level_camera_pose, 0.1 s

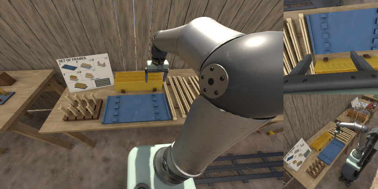R 83 388 443, 0 100 0, -100 0 -6, 98. Base. Camera 666, 0 77 64, 100 0 0
R521597361500600500400500494098 B500500500

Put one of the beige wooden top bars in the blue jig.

R527605365500600500400500494086
